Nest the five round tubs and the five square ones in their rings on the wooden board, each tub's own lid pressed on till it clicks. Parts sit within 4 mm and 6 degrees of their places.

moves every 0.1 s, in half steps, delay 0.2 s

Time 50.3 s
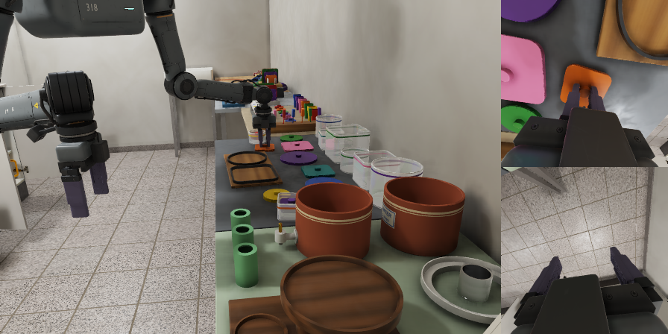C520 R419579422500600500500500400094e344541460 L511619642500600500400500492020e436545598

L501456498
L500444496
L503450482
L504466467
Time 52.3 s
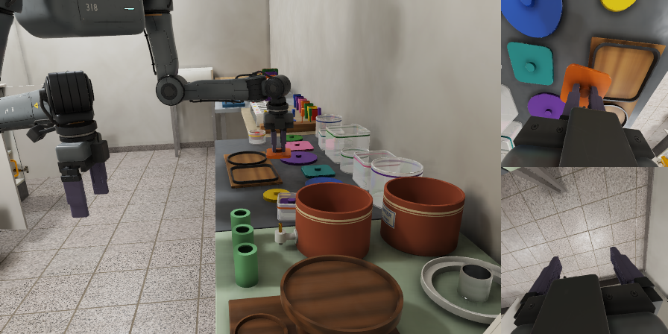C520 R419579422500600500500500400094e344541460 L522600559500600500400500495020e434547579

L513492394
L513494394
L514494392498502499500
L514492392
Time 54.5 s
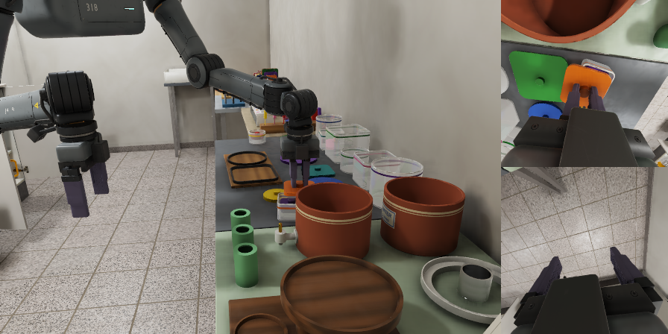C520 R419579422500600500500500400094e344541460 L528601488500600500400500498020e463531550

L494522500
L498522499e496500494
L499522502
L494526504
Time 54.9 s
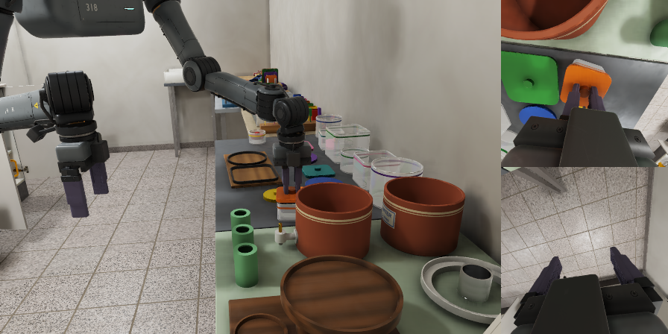C520 R419579422500600500500500400094e344541460 L524607488500600500400500498020e462532550

L493530506
L489540511
L486546514
L485550516
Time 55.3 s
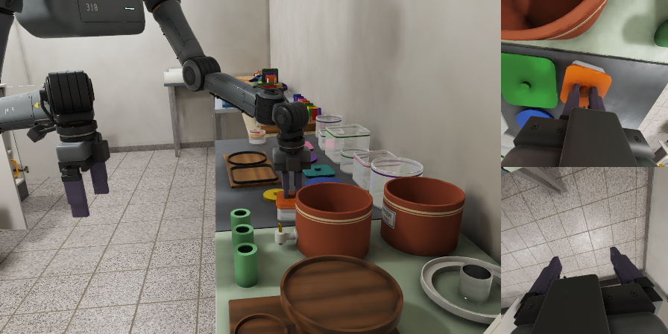C520 R419579422500600500500500400094e344541461 L524609488500600500400500498021e461532550

L485552518
hold
L485554518
hold
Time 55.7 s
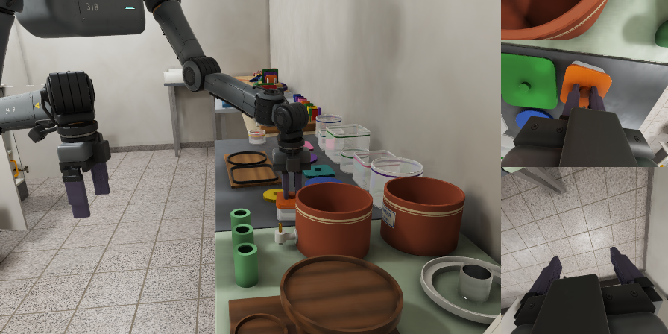C520 R420579422500600500500500400094e344541461 L524609488501600500400501498021e461532550

hold
L486544514
L489534511
L495518507
L499502502
L499488502
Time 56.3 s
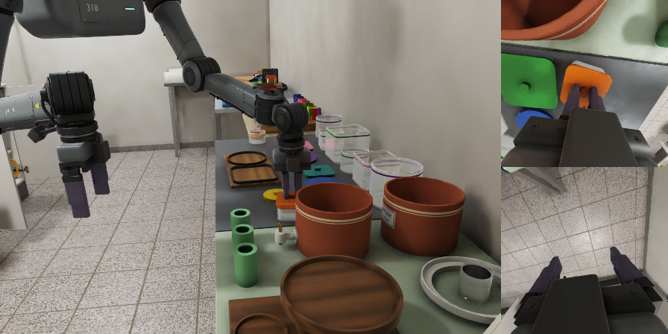C520 R419579422500600500500500400094e344542460 L524609488500600500400500498021e462532550

L500470500
L503446499
L503428499
L500414500
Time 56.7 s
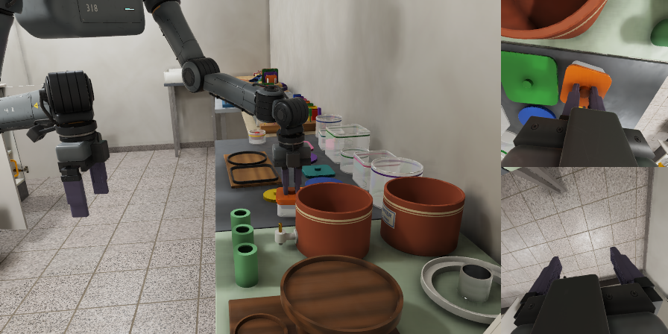C520 R419578422500600500500500400094e344542460 L524600488500600500400500498021e461533551

L500408500
L500416500
L500428500
L500450500
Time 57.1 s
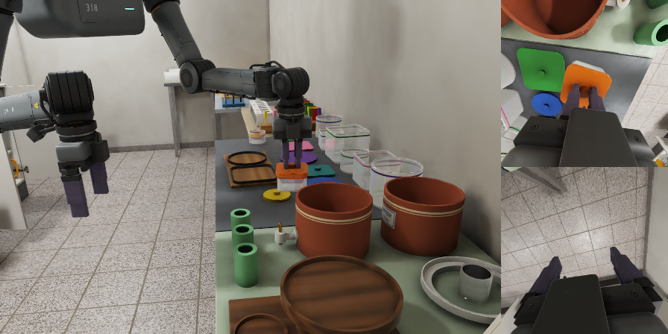C520 R419578422500600500500500400094e344541460 L524583488500600500400500498021e459533551

L500472500
L500488500
hold
hold
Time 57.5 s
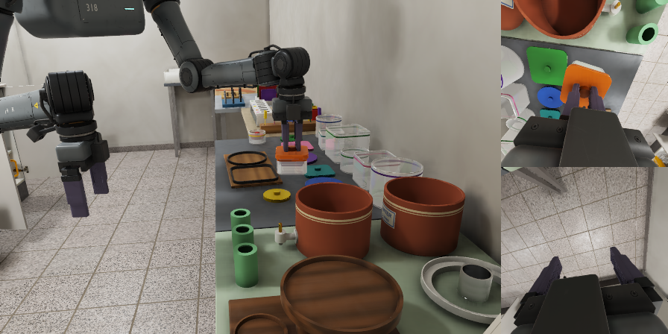C520 R419579422500600500500500400094e344541460 L524575488500600500400500498021e459533550

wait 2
B501500500
B506504500
B517511500
B529518500
B539524500
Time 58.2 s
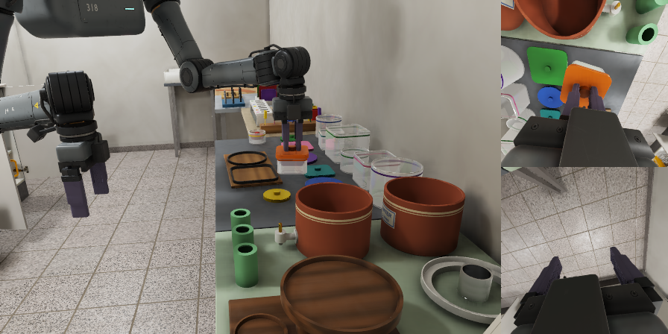C520 R420579422500600500500500400094e348541461 L525576488500600500400500498021e463533550

B545529500
B549531499
B550531499
B547530500
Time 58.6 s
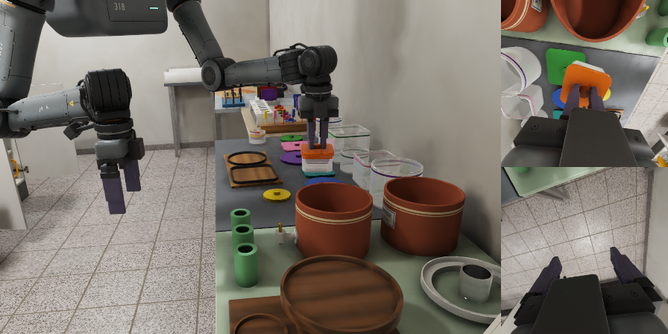C520 R445579425500600500500500400094e371541464 L550575491500600500400500498021e486533553

B541526500
B532521500
B522514500
B511506500
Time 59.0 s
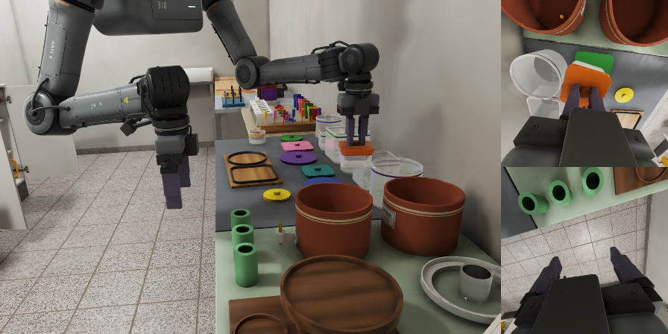C520 R466579428500600501500501400094e392541466 L571575494500600500400500498021e508533556

hold
hold
hold
hold
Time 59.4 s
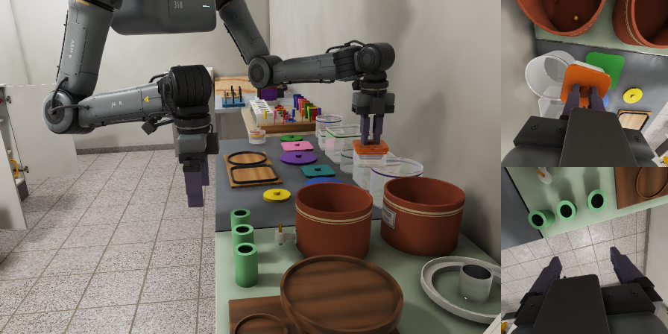C520 R470579428500600500500500400094e396541467 L576575494500600500400500498021e511533556

hold
hold
L502500511
L509500527
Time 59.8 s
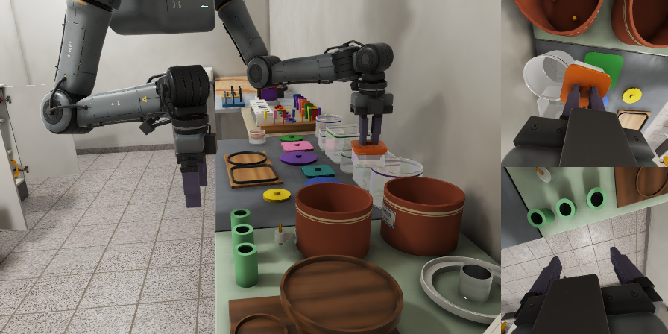C520 R470579428500600500500500400094e395541467 L575575494500600500400500498021e511533556

L514500553
L521498574500498500500
L523498592
L524498601500498500500
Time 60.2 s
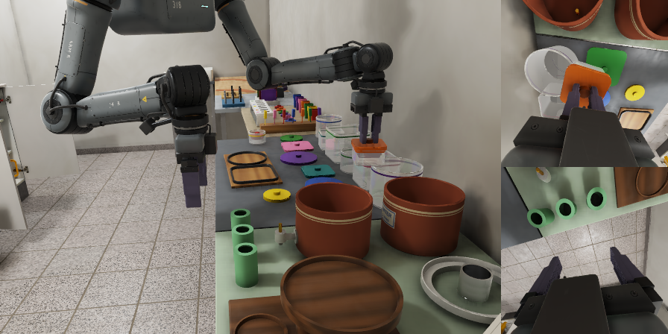C520 R470579428500600500500500400094e396541467 L578575505500600500400500498021e509536561

L524498605
L522498605502498501500
L519498606
L518500605500498500500
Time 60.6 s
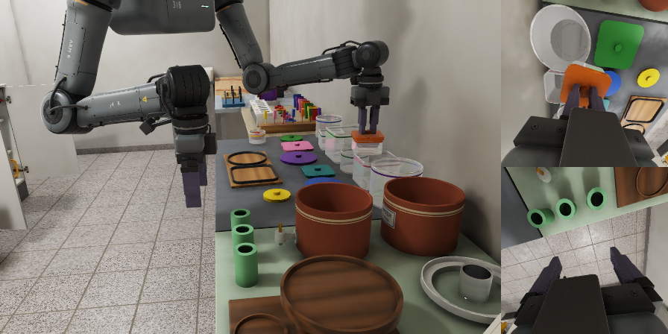C520 R470579428500600500500500400094e396541467 L584575528500600500400500496021e506540569

L513500606500498500500
L511498607
L511498607502498501500
L509498606
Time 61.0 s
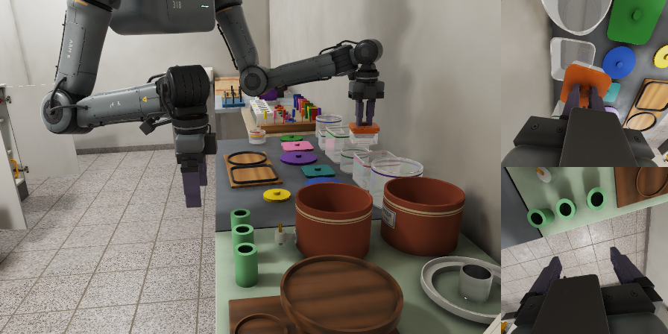C520 R470579428500600500500500400094e396542467 L587574552500600500400500495021e503542576

L506498607500498500500
L504498608
L502498608501498498500
L500498607503498499500
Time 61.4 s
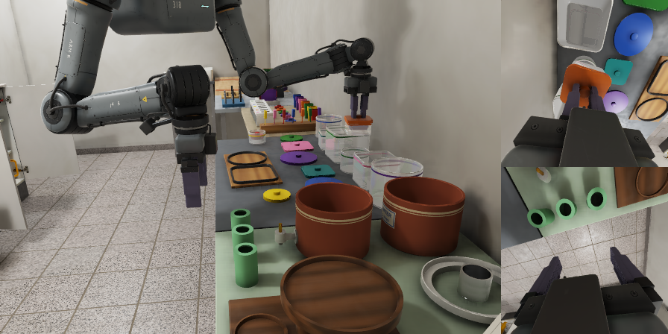C520 R470579428500600500500500400094e396541467 L588574573500600499400500494021e502543580

L495498607502498501500
L494498607
L494498607500498500500
L492498606
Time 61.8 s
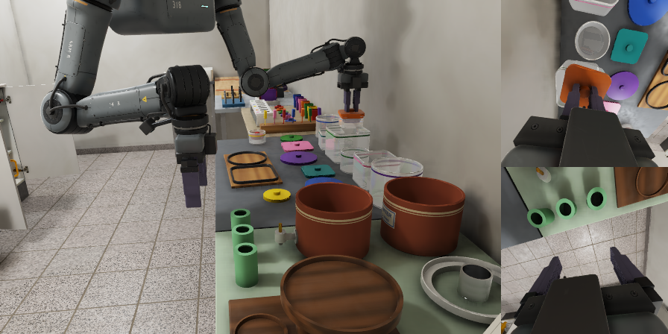C520 R470579428500600500500500400094e396541467 L587574600500600500400500493021e502543585

L489498603502498501500
L486500598
L487510585500498500500
L489518569
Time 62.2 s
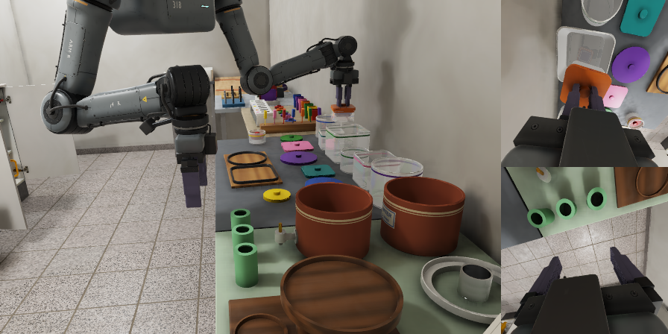C520 R470579428500600500500500400094e396541467 L585573620500600500400500491021e505543591

L492516548
L494510532
L496506516
hold
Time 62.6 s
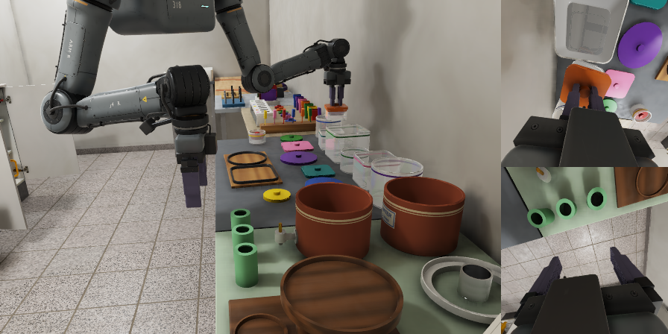C520 R470579428500600500500500400094e396541467 L583577635500600500400500491021e505542595

hold
hold
hold
L499504508
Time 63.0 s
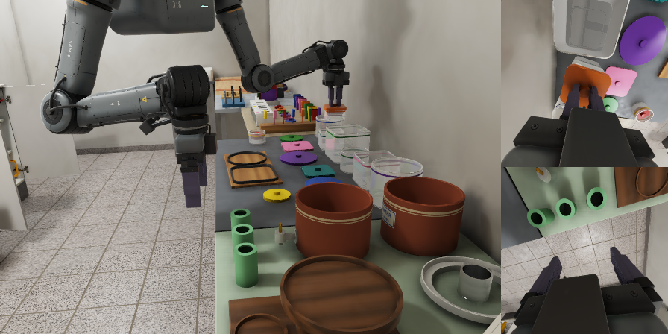C520 R470579428500600500500500400094e396541467 L583577635500600500400500491021e505542595

L498512516
L496520526
L497528529
L497532520
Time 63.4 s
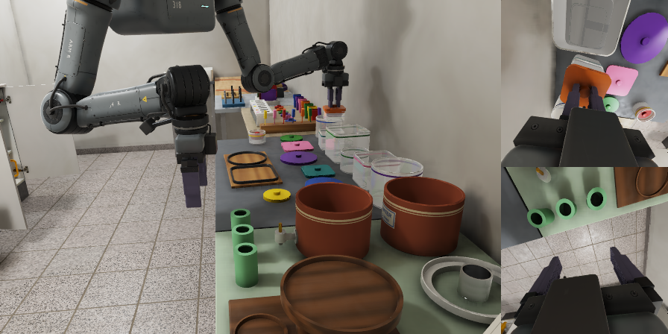C520 R470579428500600500500500400094e396541467 L582580638500600500400500491021e505542597

L499534508
L500536500
L500536500
L500540500
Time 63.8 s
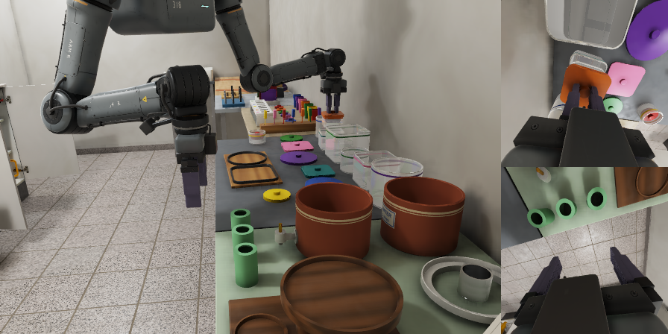C520 R470579428500600500500500400094e396541467 L582588641500600500400500491021e504543599

L500546500
L500554500
L500558500
L500546500
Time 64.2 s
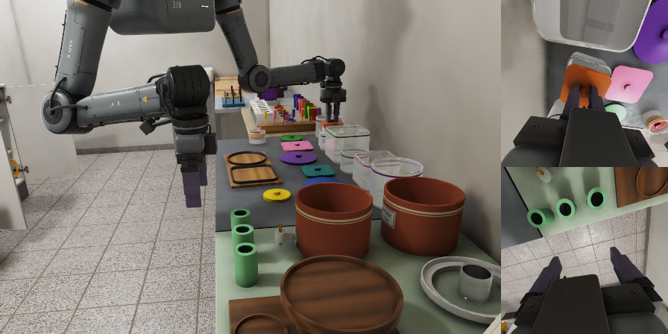C520 R470579428500600500500500400094e396541467 L582600641500600500400499491021e502543601

L500532500
L502522501
L500516500
L500508500
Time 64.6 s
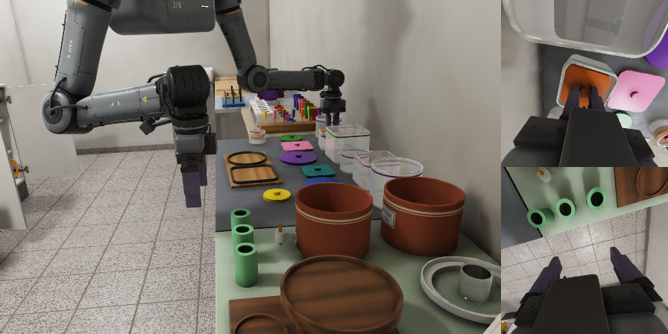C520 R470579428500600500500500400094e396541467 L582607641500600500400500491021e501543603

L500504500500500500510
L500500500500500500506
hold
hold
hold
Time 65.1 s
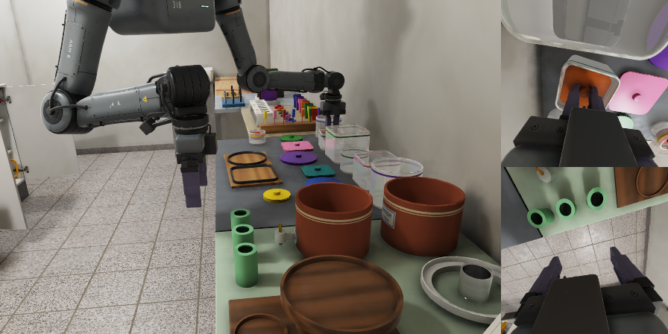C520 R470579428500600500500500400094e396541467 L582608641500600500400500491024e501543604

hold
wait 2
L500488500
L499472497
L498448489
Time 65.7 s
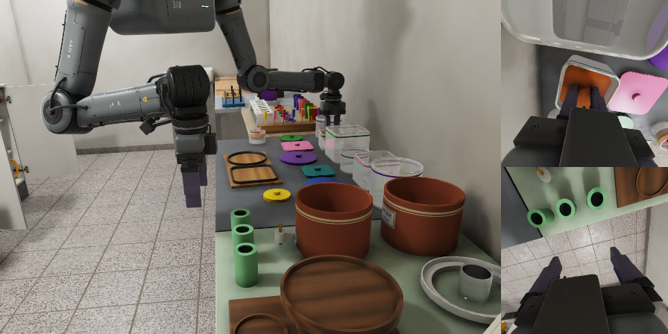C520 R470579428500600500500500400094e396541467 L582607641500600500400500491027e501543603

L494432476500502500511
L489432455500504500500
L482446435500504500500
L476472418500506500500
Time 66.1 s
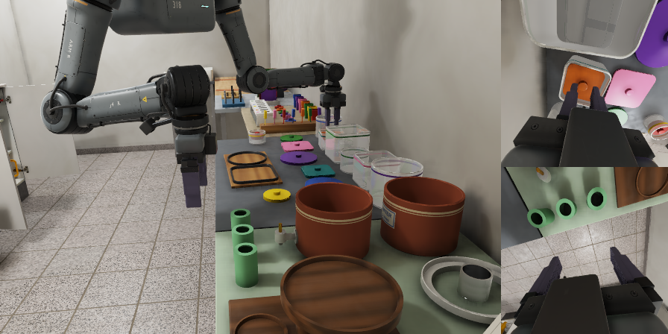C520 R470579428500600500500500400094e396541467 L580593636500600500400500492027e500544597

L471492408499508502500
L467500402499508502500
L464502398500508500500
L460502397500508500500e439506475
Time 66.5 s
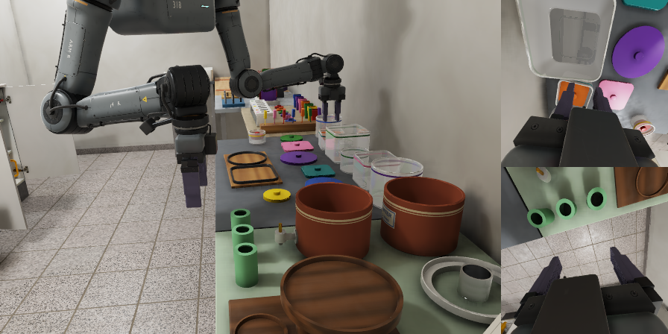C520 R470579428500600500500500400094e396541467 L574589616500600500400500497038e490546587

L460502397499510502500e441504480
L457502400497510501500e444500483
L456502402498508499500e445498487
L454510403500508500500
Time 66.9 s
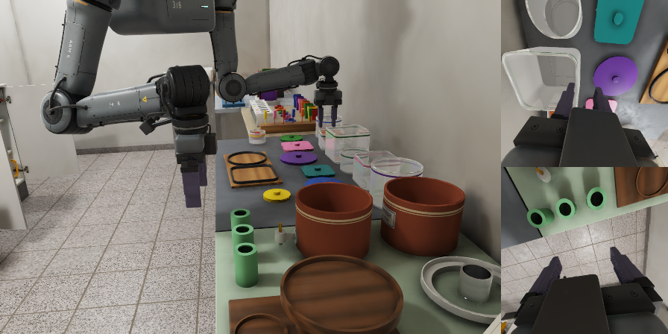C520 R470579428500600500500500400094e396541467 L566590596500600501400500504038e477547583

L451518404500508500500
L450522406498508499500
L450522408497508501500
L447522409499508502500
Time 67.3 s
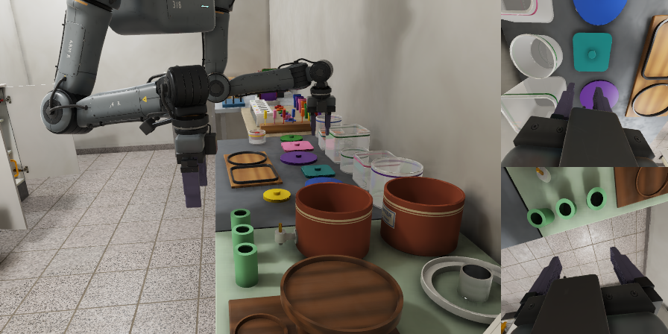C520 R470579428500600500500500400094e396541467 L556592574501600501400501510038e466547585

L444522410500508500500
L442524411500510500500
L439524413497510501500
L439522413497508501500
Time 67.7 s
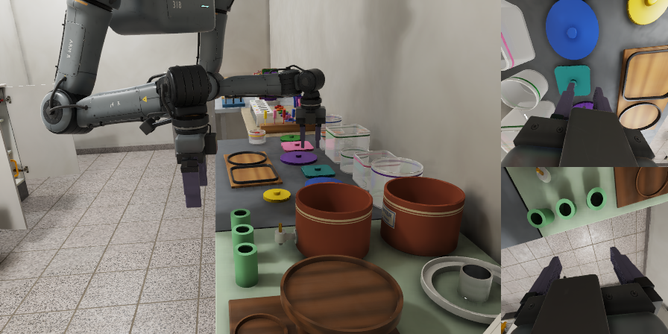C520 R470579428500600500500500400094e396541467 L543597554500600501401500516038e462546592

L438522414500508500500
L439522419500508500500
L441520424498508499500
L447522433497506501500
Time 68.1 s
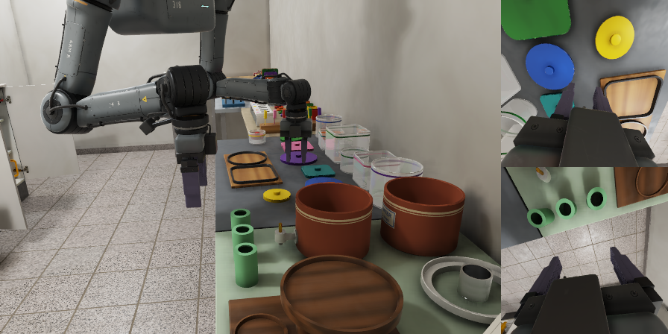C520 R470579428500600500500500400094e396541467 L529602534500600501403500523038e466546597

L453524444499506502500
L467518462
L481512478500502500500
L489506489
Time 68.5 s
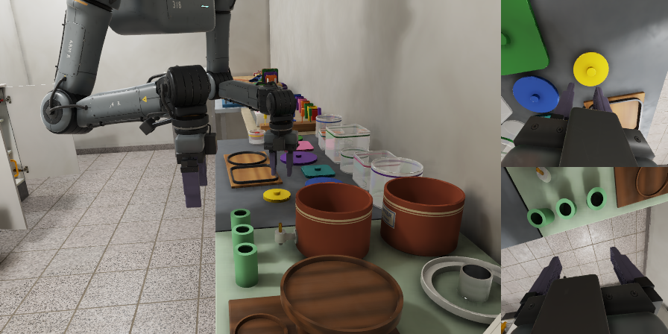C520 R470579428500600500500500400094e396541467 L517607520500600501404500527038e471547597

hold
hold
hold
L501510498
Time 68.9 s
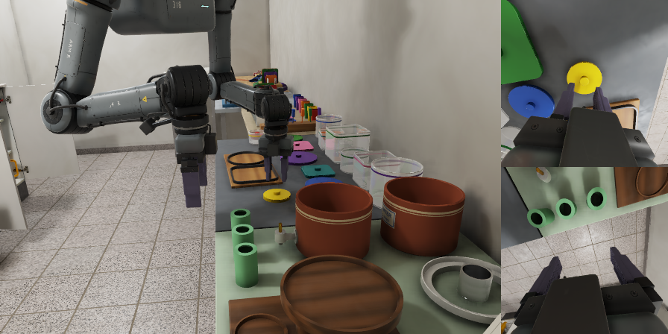C520 R470579428500600500500500400094e396541467 L516608519500600500404500528038e472547596

L501524496
L503538499
L502546501
L499538502
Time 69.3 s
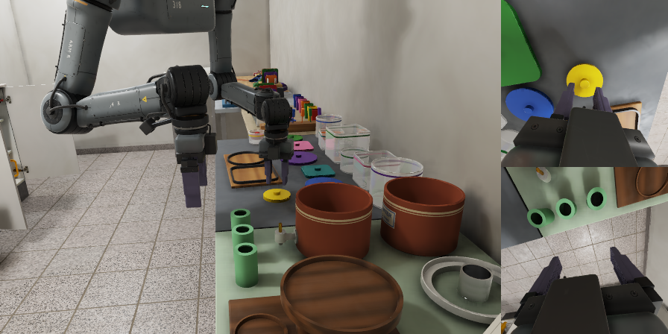C520 R470579428500600500500500400094e396541467 L516613518500600500404500528038e474547596

L500524500
L500512500
L500504500
hold
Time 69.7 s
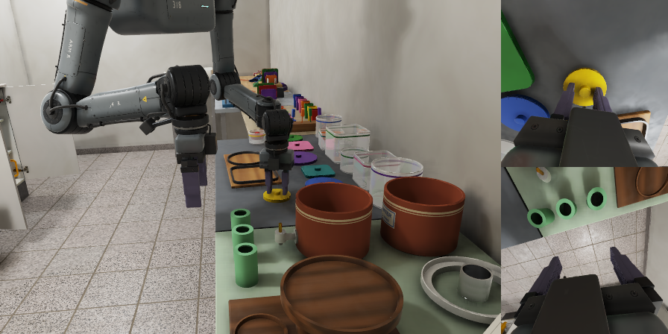C520 R470579428500600500500500400094e396541467 L516619518500600500404500528038e476547597

L500500500500500500478
hold
hold
hold
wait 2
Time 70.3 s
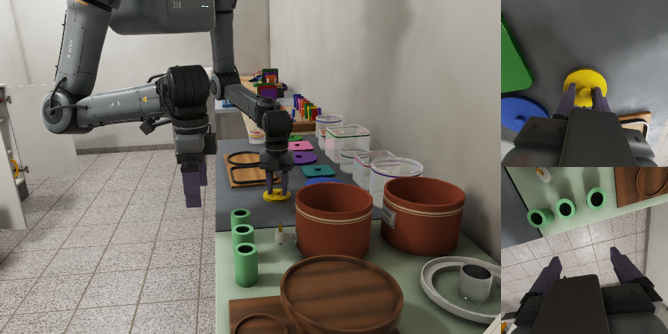C520 R470579428500600500500500400094e396541467 L516619518500600500404500528021e476547597

hold
L500500500500500500494
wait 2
L500488500
L502476501
L509468505500498500500
L519466512500496500500
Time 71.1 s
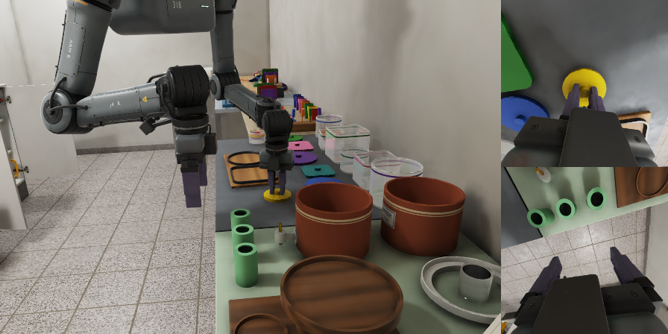C520 R470579428500600500500500400094e396541467 L516617518500600500404500528020e475547597

L533472521500490500500
L545480532500486500500
L561486547500482500500
L573490560500478500500
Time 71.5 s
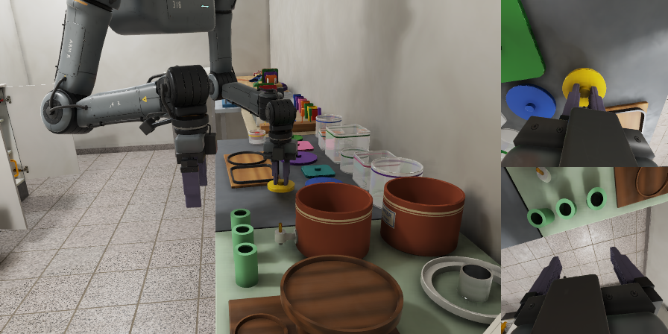C520 R470579428500600500500500400094e396541467 L523610523500600500402500521020e472547596

L574492569500476500500
L572492575501474498500
L567490581501474498500
L561490587500474500500
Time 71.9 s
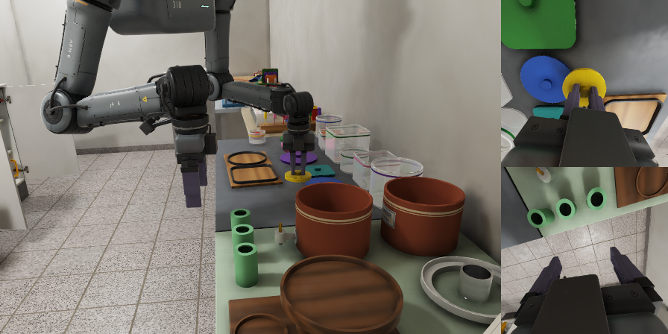C520 R470579428500600500500500400094e396541467 L539608538500600499400500503020e469547594

L553492591502474501500
L548492593503476499500
L541490595501476498500
L532490600501474498500
